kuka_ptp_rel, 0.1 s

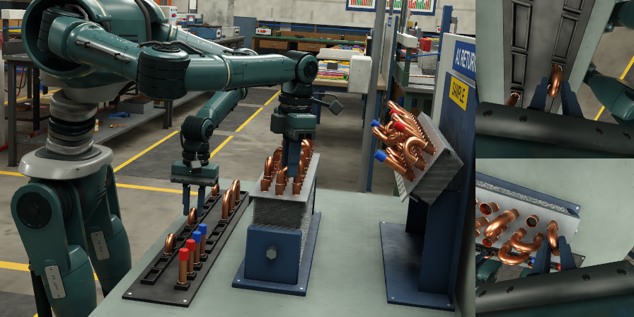R joints 79 36 -80 85 -98 93 18, 520 -184 225, -1 1 -100, 50 -87 -2, 15. L joints 75 20 -122 117 -121 65 18, 269 61 39, 0 0 -100, -100 0 0, 23. Torso joints 485. Base. Camera 626 -1542 536, -15 97 -21, 98 17 6

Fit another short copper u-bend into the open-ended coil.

R: GRIP(30.2)
L: GRIP(0.2)
